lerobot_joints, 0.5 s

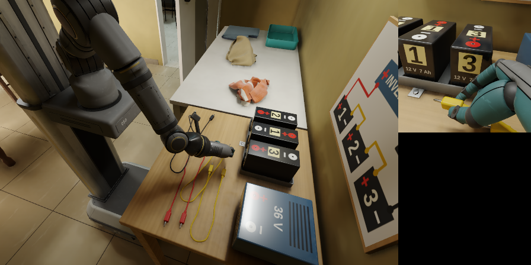R joints 32 49 14 110 108 35 -105, 537 -6 53, 13 65 -75, 99 -15 4, 2, tips 13 29 104, 13 50 105, 5 37 56. Torso joints 582. Base. Camera 571 -425 545, -21 67 -71, 95 32 2
{"j1.pos": 32.2, "j2.pos": 48.8, "j3.pos": 14.1, "j4.pos": 109.6, "j5.pos": 108.4, "j6.pos": 35.4, "j7.pos": -105.0, "grip.pos": 2, "thumb_x.pos": 13.1, "thumb_y.pos": 29.1, "thumb_z.pos": 104.4, "index_x.pos": 13.5, "index_y.pos": 49.5, "index_z.pos": 105.4, "middle_x.pos": 5.3, "middle_y.pos": 37.1, "middle_z.pos": 56.1, "t1.pos": 581.8, "forward.pos": 0.0, "left.pos": 0.0, "turn_left.pos": 0.0}

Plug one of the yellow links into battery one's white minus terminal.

{"j1.pos": 18.9, "j2.pos": 27.9, "j3.pos": 15.5, "j4.pos": 111.9, "j5.pos": 101.8, "j6.pos": 12.4, "j7.pos": -108.6, "grip.pos": 0, "thumb_x.pos": 15.2, "thumb_y.pos": 41.1, "thumb_z.pos": 100.4, "index_x.pos": 15.4, "index_y.pos": 38.2, "index_z.pos": 101.1, "middle_x.pos": 5.3, "middle_y.pos": 37.1, "middle_z.pos": 53.1, "t1.pos": 581.7, "forward.pos": -0.2, "left.pos": 0.1, "turn_left.pos": 0.0}
